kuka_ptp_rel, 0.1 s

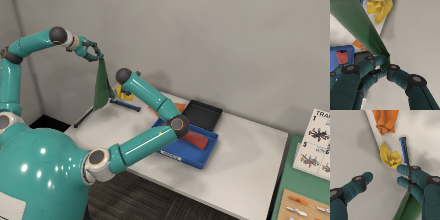R joints 136 78 -61 121 83 -82 -94, 543 -122 283, 70 23 -67, -71 25 -66, 40, tips 0 -29 145, 12 28 147, -12 28 146. L joints 153 65 -62 102 -90 88 87, 527 48 405, 70 -31 -64, 71 30 63, 0, tips 0 0 145, 12 -5 147, -12 -2 147. Torso joints 315. Base. Camera -546 -745 1163, 71 29 -64, 42 -91 5

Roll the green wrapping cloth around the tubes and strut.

R: PTP_REL {A1 -2.23, A2 2.20, A3 1.09, A4 1.05, A5 1.92, A6 3.57, A7 -0.17}
